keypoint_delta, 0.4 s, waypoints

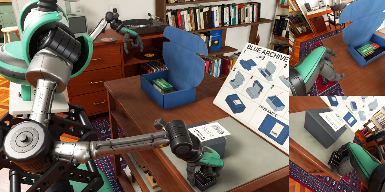R 150 546 540, 0 100 0, 84 0 54, 30, tips 15 18 124, 15 81 125, 6 44 66, -10 40 59, -21 39 53. L -63 407 1335, 13 88 -45, -96 -1 -28, 44, tips 15 -6 124, 15 -87 126, 6 -43 74, -10 -40 66, -21 -39 60. Base. Camera 1298, -1 46 89, 100 2 0

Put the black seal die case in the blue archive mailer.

R501419509511500508486500491t501525494i503473495m500500497r500501499l500501498 L500500500505500501496500498t499499500i500499500m500500500r500500499l500500500 B500500500
